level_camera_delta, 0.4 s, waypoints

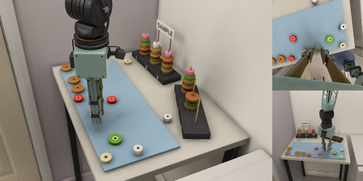R -106 587 695, 0 100 0, 0 0 -100, 32. Camera 659, 1 58 81, 100 -2 0

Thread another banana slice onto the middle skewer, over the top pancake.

R587464527500500500499
